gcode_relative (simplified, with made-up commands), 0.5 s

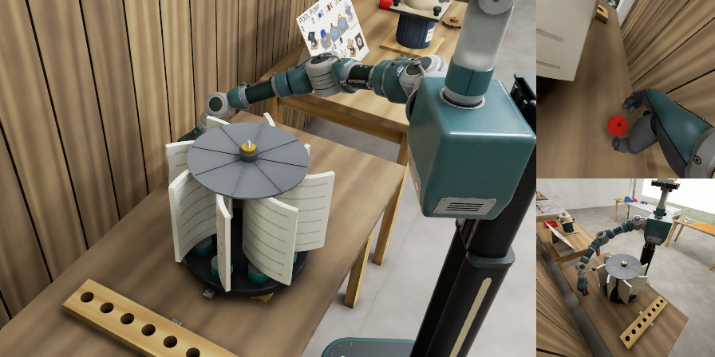R 613 -405 745, 0 0 -100, 85 53 0, 59, tips 15 10 125, 24 84 126, 6 83 125, -10 40 66, -22 39 59. Base. Camera 416 863 1801, -2 -76 -64, -100 -1 4

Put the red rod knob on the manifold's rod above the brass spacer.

G91 G1 X-0.3 Y-0.4 Z-15.4 A0.0 B0.0 C0.0 S41.6
M100 (thumb) 0.2 6.0 0.0
M100 (index) -0.1 -8.2 0.0
M100 (middle) 0.5 -8.1 0.1
